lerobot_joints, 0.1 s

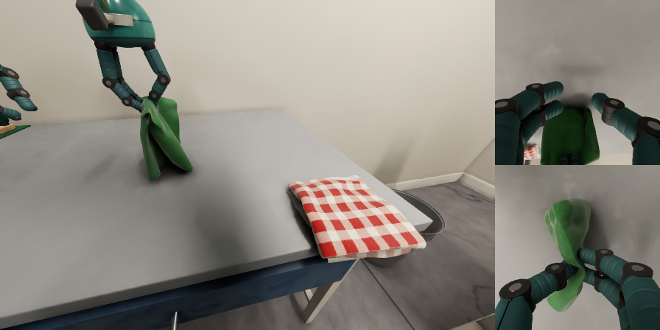R joints 110 11 -68 51 83 -93 -30, 547 107 903, 1 0 -100, -4 100 0, 0, tips 0 -7 143, 12 7 145, -12 6 145. L joints 112 83 -105 90 -56 58 19, 546 315 905, 10 -34 -94, 99 4 10, 30, tips 0 24 146, 12 -23 147, -12 -23 147. Torso joints 430. Base. Head -11 34. Camera 189 -17 982, 81 -16 -57, -20 -98 0
{"right_j1.pos": 109.5, "right_j2.pos": 11.2, "right_j3.pos": -67.9, "right_j4.pos": 50.7, "right_j5.pos": 83.4, "right_j6.pos": -92.6, "right_j7.pos": -30.4, "right_grip.pos": 0, "right_thumb_x.pos": 0.0, "right_thumb_y.pos": -7.3, "right_thumb_z.pos": 143.3, "right_index_x.pos": 11.5, "right_index_y.pos": 7.4, "right_index_z.pos": 145.3, "right_middle_x.pos": -11.5, "right_middle_y.pos": 6.4, "right_middle_z.pos": 145.2, "left_j1.pos": 112.4, "left_j2.pos": 83.3, "left_j3.pos": -104.8, "left_j4.pos": 90.1, "left_j5.pos": -55.9, "left_j6.pos": 57.6, "left_j7.pos": 18.8, "left_grip.pos": 23, "left_thumb_x.pos": 0.0, "left_thumb_y.pos": 23.7, "left_thumb_z.pos": 145.8, "left_index_x.pos": 11.5, "left_index_y.pos": -22.9, "left_index_z.pos": 146.8, "left_middle_x.pos": -11.5, "left_middle_y.pos": -23.0, "left_middle_z.pos": 146.9, "t1.pos": 429.9, "forward.pos": 0.0, "left.pos": 0.0, "turn_left.pos": 0.0, "pan.pos": -11.4, "tilt.pos": 34.4}

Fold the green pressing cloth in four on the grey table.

{"right_j1.pos": 110.3, "right_j2.pos": 13.9, "right_j3.pos": -66.6, "right_j4.pos": 55.0, "right_j5.pos": 84.3, "right_j6.pos": -95.0, "right_j7.pos": -28.6, "right_grip.pos": 0, "right_thumb_x.pos": 0.0, "right_thumb_y.pos": -1.2, "right_thumb_z.pos": 140.5, "right_index_x.pos": 11.5, "right_index_y.pos": 3.3, "right_index_z.pos": 143.9, "right_middle_x.pos": -11.5, "right_middle_y.pos": 1.8, "right_middle_z.pos": 143.2, "left_j1.pos": 112.4, "left_j2.pos": 83.3, "left_j3.pos": -104.8, "left_j4.pos": 90.1, "left_j5.pos": -56.0, "left_j6.pos": 57.6, "left_j7.pos": 18.8, "left_grip.pos": 24, "left_thumb_x.pos": 0.0, "left_thumb_y.pos": 23.8, "left_thumb_z.pos": 145.7, "left_index_x.pos": 11.5, "left_index_y.pos": -23.3, "left_index_z.pos": 146.8, "left_middle_x.pos": -11.5, "left_middle_y.pos": -23.2, "left_middle_z.pos": 146.9, "t1.pos": 429.9, "forward.pos": 0.0, "left.pos": 0.0, "turn_left.pos": 0.0, "pan.pos": -11.4, "tilt.pos": 34.4}
